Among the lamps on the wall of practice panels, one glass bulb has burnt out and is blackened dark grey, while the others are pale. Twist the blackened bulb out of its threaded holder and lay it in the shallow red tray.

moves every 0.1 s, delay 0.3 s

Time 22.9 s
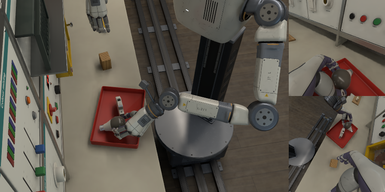C554 R464740525511588545505545411096t515488623i521606624m504606625r487607622l472604602e473638587 L478790430436571531544500590049t515490624i524425625m506426625r489457556l478458551e602760422

hold
hold
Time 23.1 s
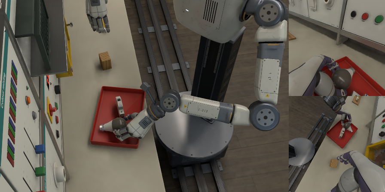C554 R464740525511588545505545411096t515488623i521606624m504606625r487607622l472604602e473638587 L479792430436571531544500590049t515490624i524425625m506427625r489457556l478458551e603761422

Lt500490499i499506499m500504499
Lt499500500i500501500m500501500
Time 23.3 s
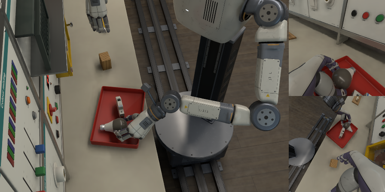C554 R464740525511588545505545411096t515488623i521606624m504606625r487607622l472604602e473638587 L480793430436571531544501590049t516490624i524425625m506427625r489457556l478458551e603761422

Lt500502500i500498500m500498500
Lt500504500i500496500m500496500
Lt500508500i500488500m500486500r500501502l500501501
Lt499506500i499488500r501503503l501502505
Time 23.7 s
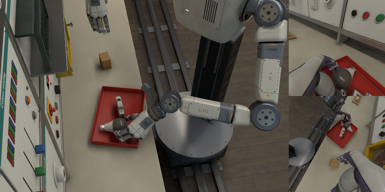C554 R464740525511588545505545411096t515488623i521606624m504606625r487607622l472604602e473638587 L480793430436571531544500590051t516491624i524424625m506427625r489457556l478458551e603761422

Lt499500500i499493500r500502506l500501504
Lr500501504l501502504
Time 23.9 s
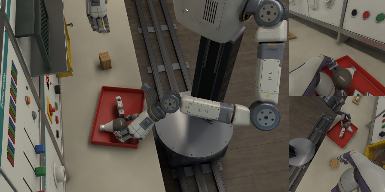C554 R464740525511588545505545411096t515488623i521606624m504606625r487607622l472604602e473638587 L480793430437571531544500590055t516493624i524421625m506424625r489457556l478458551e603761422

L500496500l501501504
L501490499r500500502l501501504
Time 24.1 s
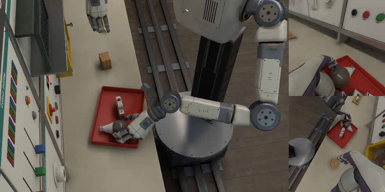C554 R464740525511588545505545411096t515488623i521606624m504606625r487607622l472604602e473638587 L480793430437571531544500590069t516498624i524412625m506414625r490460558l478460553e603761422

L505479497t500499500r500500502l500499503
L509467495r500500502l500500502e507484486
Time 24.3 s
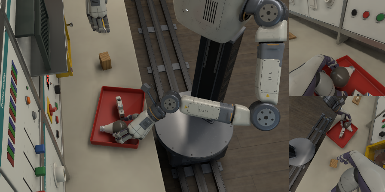C554 R464740525511588545505545411096t515488623i521606624m504606625r487607622l472604602e473638587 L480793430437571531544500590068t515495624i524412625m506413625r490460561l478461555e603761422

L513456494r500500502e509478482
L516449493r500500502e511475480
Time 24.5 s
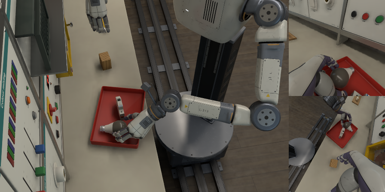C554 R463740525511588545505545411096t515488623i521606624m504606625r487607622l472604602e473638587 L480791430437571531544500590067t515495624i524412625m506413625r490460563l479461558e603760422

L517448492r500500502e512475481
L517451491e511475483
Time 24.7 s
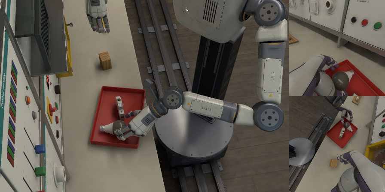C554 R463740525511588545505545411096t515488623i521606624m504606625r487607622l472604602e473638587 L482783429436571530544500590067t515494624i524412625m506413625r490460564l478461559e604758420

L514460493e509479487
L510472495e507485491
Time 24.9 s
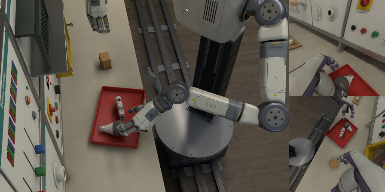C554 R464740525511588545505545411096t515488623i521606624m504606625r487607622l472604602e473638587 L485773427436571530544500590066t515494624i524412625m506413625r490460565l478461559e606753416

L506485497
L502494499
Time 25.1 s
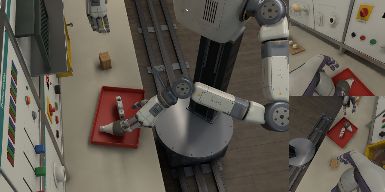C554 R464740525511588545505545411096t515488623i521606624m504606625r487607622l472604602e473638587 L488764426436571530544500590066t515494624i524412625m506413625r490460566l478461560e609748412

L500498500
hold
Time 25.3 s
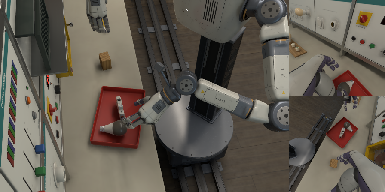C554 R464740525511588545505545411096t515488623i521606624m504606625r487607622l472604602e473638587 L490759425436571530544500590066t515494624i524412625m506413625r490460566l478461560e610745410

hold
hold
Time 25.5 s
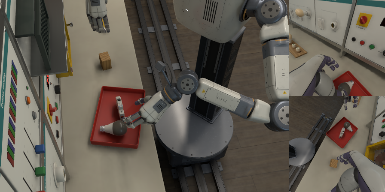C554 R464740525511588545505545411096t515488623i521606624m504606625r487607622l472604602e473638587 L491758425437571531544500590066t515494624i524412625m506413625r490460566l478461560e610744410

hold
hold
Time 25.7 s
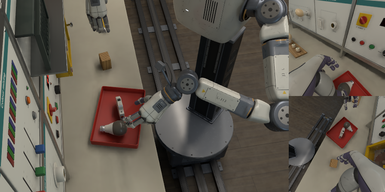C554 R464740525511588545505545411096t515488623i521606624m504606625r487607622l472604602e473638587 L491758425437571531544500590066t515494624i524412625m506413625r490460566l478461560e610744410

hold
hold
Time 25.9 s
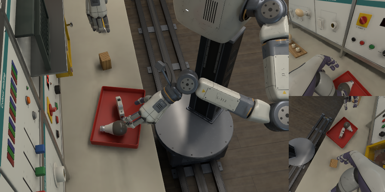C554 R464740525511588545505545411096t515488623i521606624m504606625r487607622l472604602e473638587 L491758425437571531544500590066t515494624i524412625m506413625r490460566l478461560e610744410

hold
hold
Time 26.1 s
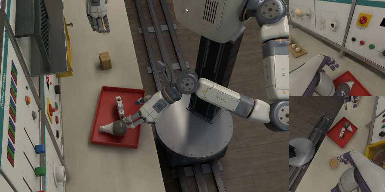C554 R464740525511588545505545411096t515488623i521606624m504606625r487607622l472604602e473638587 L491758425437571531544500590066t515494624i524412625m506413625r490460566l478461560e610744410

hold
hold
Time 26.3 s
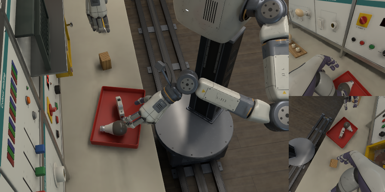C554 R464740525511588545505545411096t515488623i521606624m504606625r487607622l472604602e473638587 L491758425437571531544500590066t515494624i524412625m506413625r490460566l478461560e610744410

done
